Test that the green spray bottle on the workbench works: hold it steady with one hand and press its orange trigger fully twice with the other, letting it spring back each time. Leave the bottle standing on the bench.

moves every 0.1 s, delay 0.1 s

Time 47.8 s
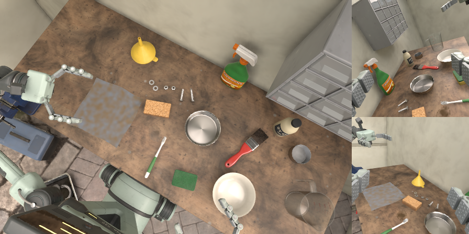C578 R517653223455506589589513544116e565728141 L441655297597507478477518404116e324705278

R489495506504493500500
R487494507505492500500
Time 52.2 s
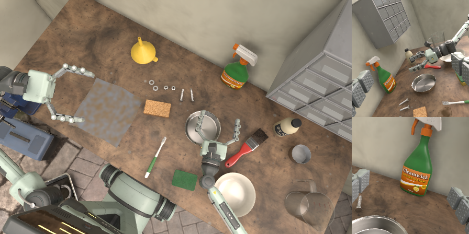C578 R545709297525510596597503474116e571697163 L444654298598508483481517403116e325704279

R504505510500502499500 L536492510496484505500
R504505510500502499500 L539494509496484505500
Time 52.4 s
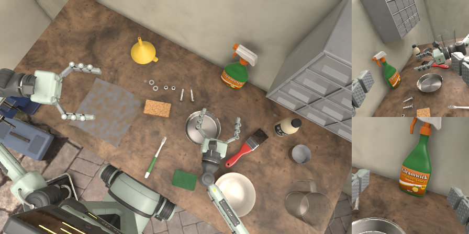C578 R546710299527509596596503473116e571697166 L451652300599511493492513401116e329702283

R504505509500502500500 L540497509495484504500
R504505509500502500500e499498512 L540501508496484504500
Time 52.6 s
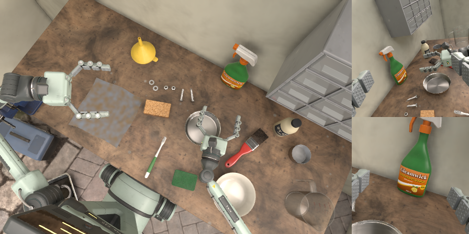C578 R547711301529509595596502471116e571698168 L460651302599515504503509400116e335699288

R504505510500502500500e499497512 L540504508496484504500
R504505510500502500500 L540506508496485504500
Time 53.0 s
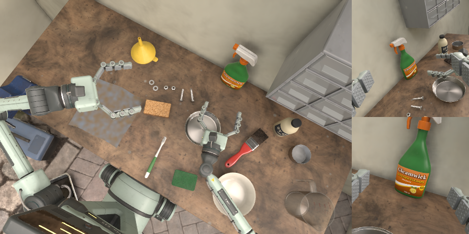C578 R548713305531509595595502469116e570697174 L476652305595522523522505403116e348688295

R504505510500502499500 L538513508497487504500
R504505510500502500500 L537514508496487503500
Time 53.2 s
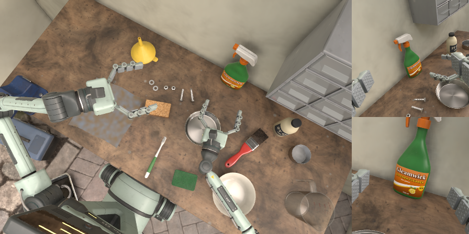C578 R549714308533509594594501467116e570697176 L487655307590526534535503406116e357682298

R504504510500502500500 L538515508497488503463e540480505
R504504509500502500500 L537517508497489503500
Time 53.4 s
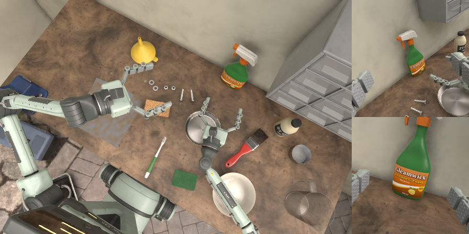C578 R550715310535509593594501465116e570698179 L495658308586529542543501410116e366678300

R503505509500502500500 L536518509497489503500
R503505510500502499500 L536519510497489503500
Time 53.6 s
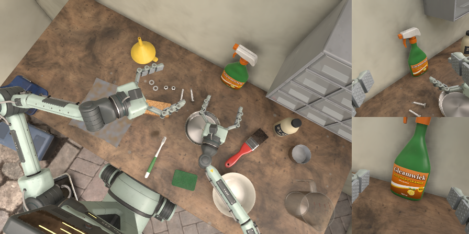C578 R551716312536509593593501464116e570698181 L504662310582532548551500414116e375674301

R504504510 L536519510498490503500
R504504509500502500500 L535520511498492503500
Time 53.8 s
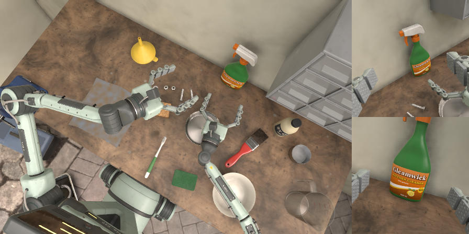C578 R552717315537509592593500462116e569699184 L512666312577535554558499418101e385671301

R505504509 L534520512498492503500
R504504510500501500500 L533520513498493502500e538497495
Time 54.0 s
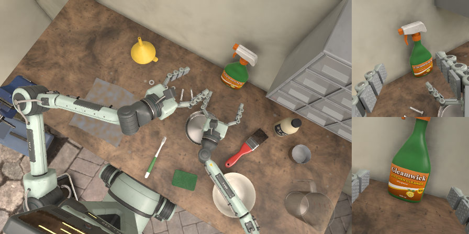C578 R553718317539509592592501461116e569699186 L520670315572538558562500422079e394670301

R505503510500502500500 L534520513498494502500
R504503510 L533519516499495501500
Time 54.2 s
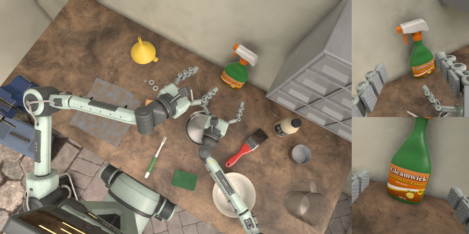C578 R554719319540509591592501460116e568700188 L527674317568540561567500425079e403670300

R504504510500501500500 L531519517499496501500
R504503508500501499500 L525516516499497501500
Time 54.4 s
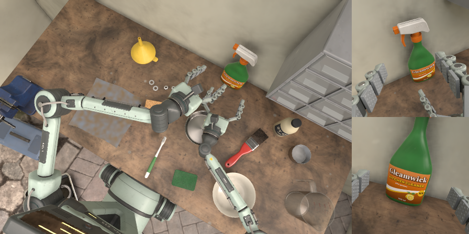C578 R555720321541509591591501459116e568700190 L534678321566541563569499428079e411671298

R502501506 L518512512
R501500503500501500500 L509506507
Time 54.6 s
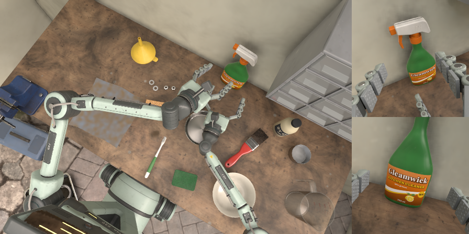C578 R556720323541508591591500458116e567700192 L540681324564542564571499429079e417672297

hold
hold
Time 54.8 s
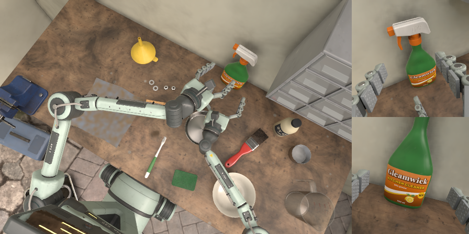C578 R556720323542509590591500458116e567700193 L541682325564542564571499429079e419673297

hold
R505501511 L505504505
R511503524 L510508510
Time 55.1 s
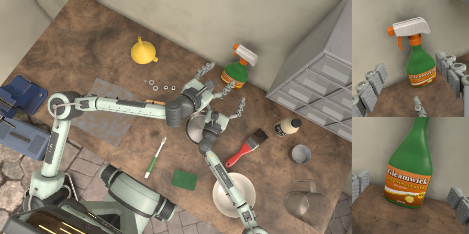C578 R556720323542509590591500458116e567700193 L541682325564542564571499429079e419673297

R516505534e491499524 L514512515
R518505537499499500500 L516512516
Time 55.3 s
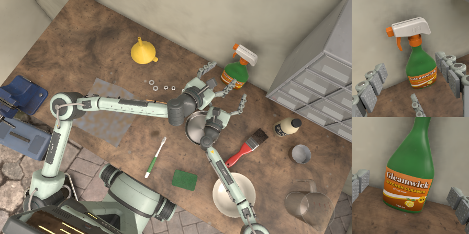C578 R558721329542508590591500458116e566701196 L543684327564542564571499429079e421675297

R516503535 L515510514
R514503530500500500480 L513508513
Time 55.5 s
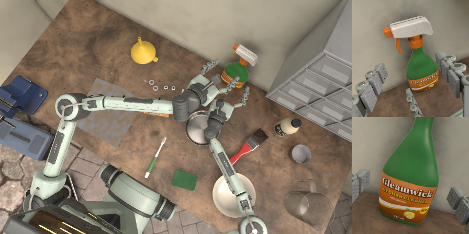C578 R562722337542509590591500458116e564700202 L547686331564543564571499429079e424677296

R510502522 L509506509
R507501515 L506504506
